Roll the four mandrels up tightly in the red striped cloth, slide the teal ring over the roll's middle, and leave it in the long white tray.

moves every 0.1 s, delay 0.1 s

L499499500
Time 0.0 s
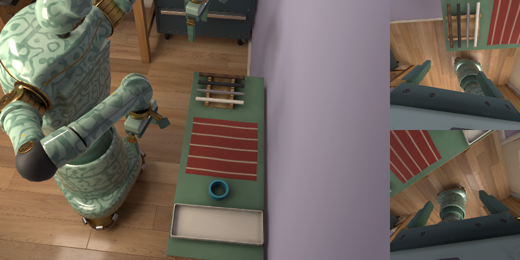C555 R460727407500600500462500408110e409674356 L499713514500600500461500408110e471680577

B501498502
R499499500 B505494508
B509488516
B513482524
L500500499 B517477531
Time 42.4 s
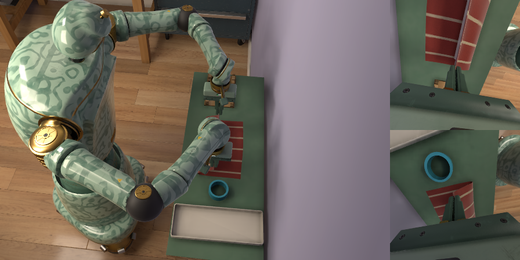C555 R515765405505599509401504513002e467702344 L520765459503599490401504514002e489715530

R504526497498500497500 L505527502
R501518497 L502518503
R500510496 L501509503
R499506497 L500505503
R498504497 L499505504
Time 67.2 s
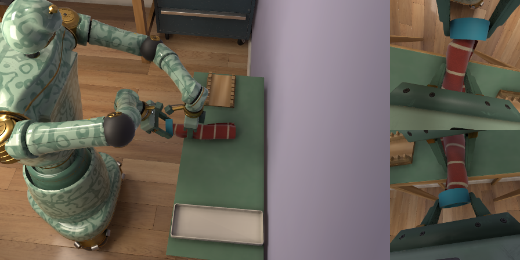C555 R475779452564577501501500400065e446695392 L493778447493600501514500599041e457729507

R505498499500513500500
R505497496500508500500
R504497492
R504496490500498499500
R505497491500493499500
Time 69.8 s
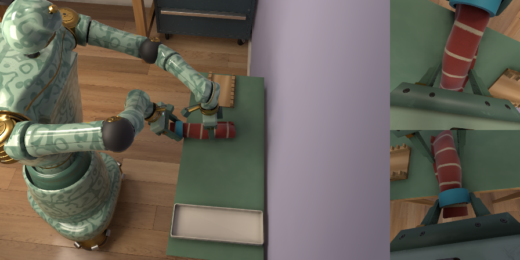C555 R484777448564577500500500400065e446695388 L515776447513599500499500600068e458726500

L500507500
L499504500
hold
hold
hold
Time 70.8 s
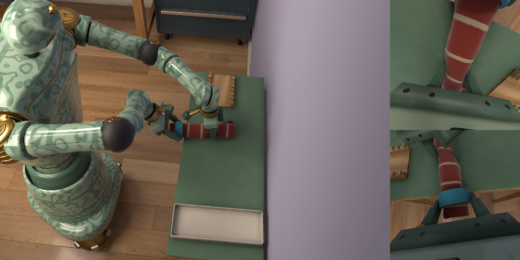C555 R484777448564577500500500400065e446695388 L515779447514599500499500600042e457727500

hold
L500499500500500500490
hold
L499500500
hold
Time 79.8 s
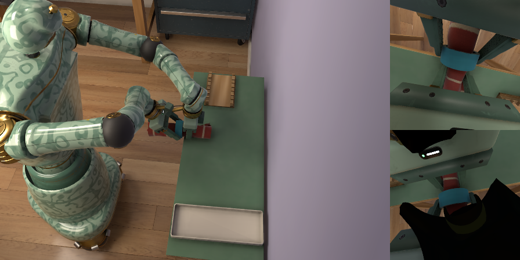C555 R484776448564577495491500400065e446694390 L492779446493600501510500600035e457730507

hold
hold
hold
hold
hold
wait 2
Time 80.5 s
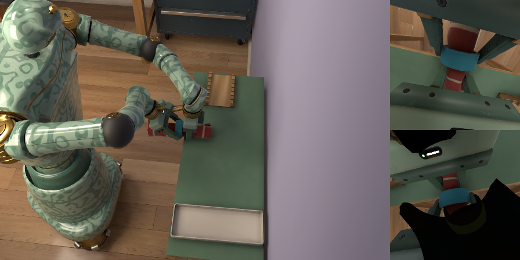C555 R484776448564577495491500400065e446694390 L492779446493600501510500600035e457730507

hold
hold
hold
hold
hold
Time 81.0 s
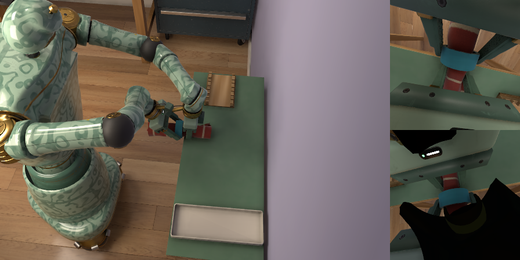C555 R484776448564577495491500400065e446694390 L492779446493600501510500600035e457730507

hold
hold
hold
hold
hold
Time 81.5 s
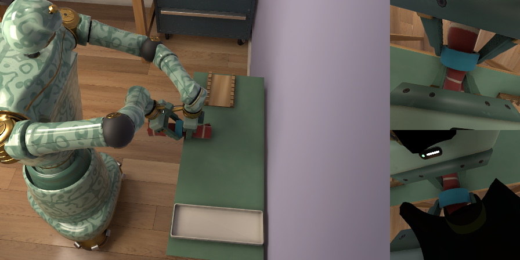C555 R484776448564577495491500400065e446694390 L492779447493600501510500600035e457730507

hold
hold
hold
hold
hold
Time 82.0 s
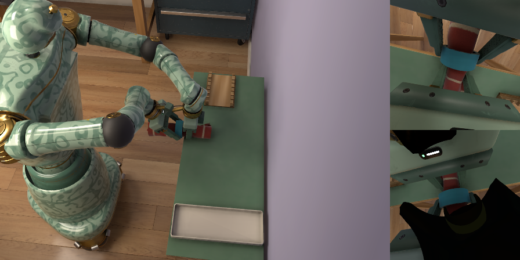C555 R484776448564577495491500400065e446694390 L492779446493600501510500600035e457730507

hold
hold
hold
hold
hold
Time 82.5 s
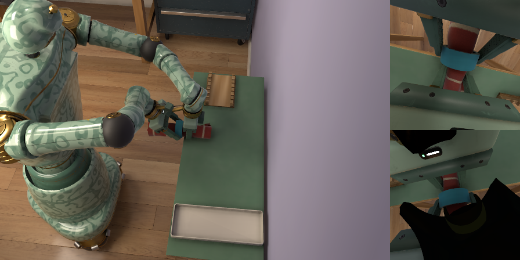C555 R484776448564577495491500400065e446694390 L492779446493600501510500600035e457730507

hold
L499499500500500500530
L499494500
L500476500
L500459501
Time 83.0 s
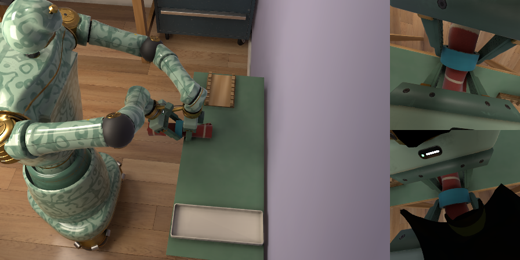C555 R484776448564577495491500400065e446694390 L492777447493600501510500600065e458728508

L499454510
R499497500 L498459521
R499491499 L497471536
R499482497e498489493 L496482546
R500475493e497485488 L495487551
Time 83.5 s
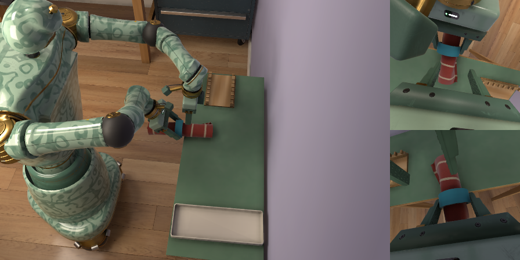C555 R484774448564577495491500400065e445693390 L492758455494600500510500600065e460717517

R502473487e496483484 L495487551
R507479475e495485475 L496488551
R511487465e494490466 L496489548
R514495459e494498464 L497493530
R515498456
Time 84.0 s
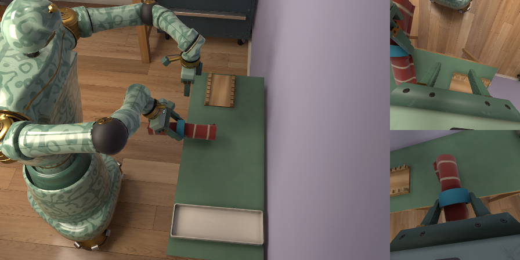C555 R486764437564577495491500400065e443686378 L490752482494600500510500600065e454713540

R516499455
R516498456
R515498458 L499500501500499500500
R515499457 L499500501
R515499456 L499500500500500500500
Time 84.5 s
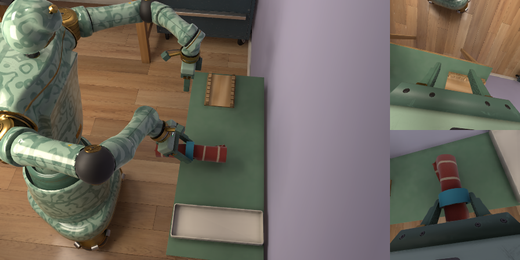C555 R495763414564577495491500400065e437686358 L490751485493600501509500600065e453713542

R515498456
R516498457 L499499500
R516498457
R515498457
R515498457
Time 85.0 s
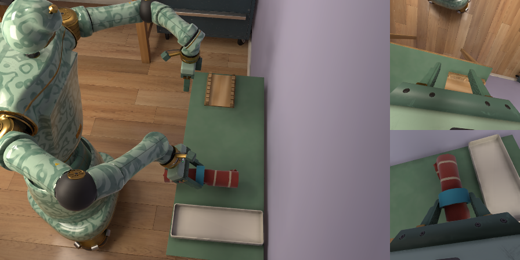C555 R505763388564577495491500400065e427688340 L490751485493600501509500600065e453713542

R516498456
R516498456
R515498457e489513485
R514498459499501499500e491515487
R510499470e495508493
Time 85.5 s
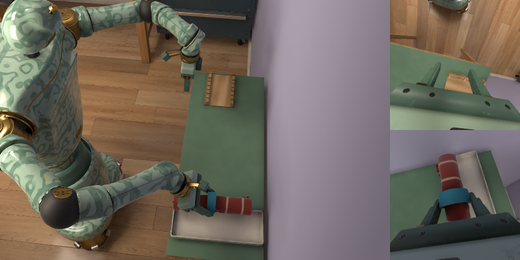C555 R513763364564577494491500400065e420693332 L490751485493600501509500600065e453713542

R505498485
hold
R500498499
hold
hold
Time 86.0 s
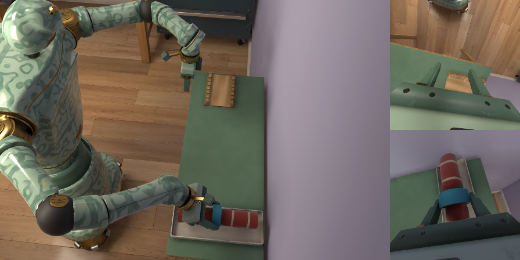C555 R515763358564576493490500400065e420694332 L490751485493600501509500600065e453713542

hold
hold
R499498501
hold
R499498501
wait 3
R500507500
R500515499
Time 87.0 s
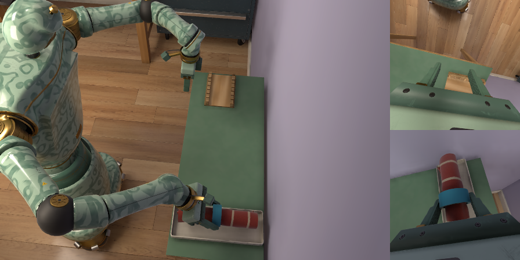C555 R515763358564576494490500400065e420693332 L490751484493600501509500600065e453713542

R500520499
R500518500
R499513501
R499508500500500500514
R499504500501500500511
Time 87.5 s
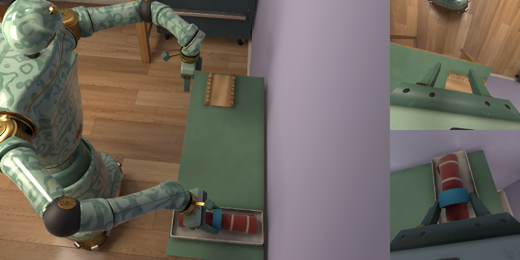C555 R516772358564576493490500400070e422699333 L490751484493600501509500600065e453713542

hold
hold
hold
hold
hold
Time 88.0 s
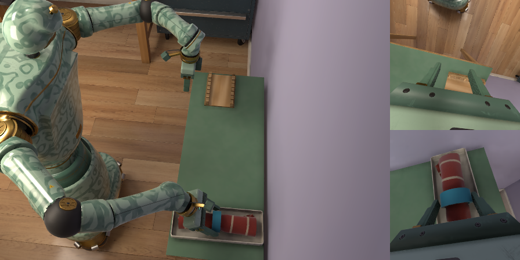C555 R516773358564576494490500400076e422699333 L490751485493600501509500600065e453713542

R498497500
R494484501
R490470501
R486464502
R482464502500500500505
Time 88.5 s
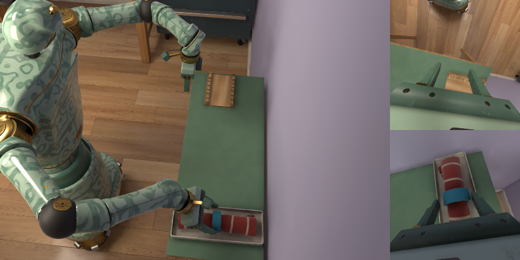C555 R514767358564576494490500400076e419696331 L490751484493600501509500600065e453713542

R477464503
R472465504500500501507e476487486
R469466504e474489485
R470469504e475490488
R481481502e485494493
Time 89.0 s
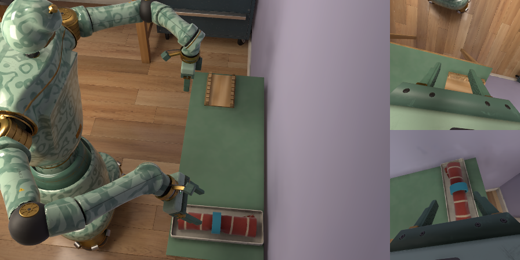C555 R501748360564576494491501400085e407687324 L490751485493600501509500600065e453713542

R493493501
hold
hold
hold
hold
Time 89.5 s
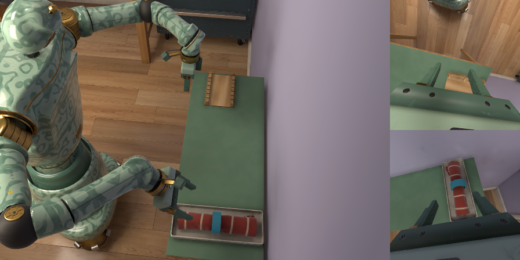C555 R496743361564577494491500400085e403686322 L490751485493600501509500600065e453713542

hold
hold
hold
hold
hold
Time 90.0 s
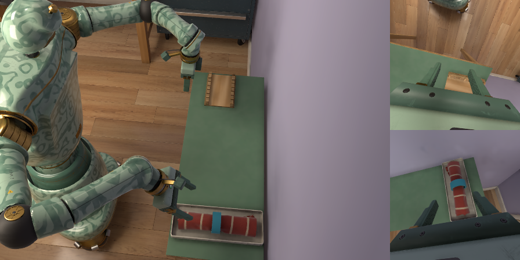C555 R496743361564577494491500400085e403686322 L490751485493600501509500600065e453713542

hold
hold
hold
hold
hold
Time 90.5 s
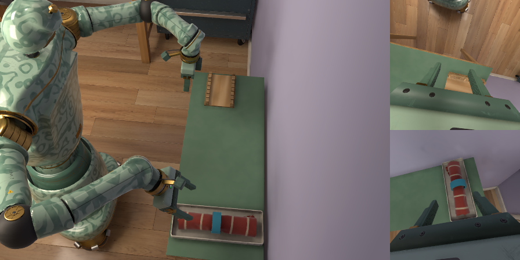C555 R496743361564577494491500400085e403686322 L490751485493600501509500600065e453713542

done
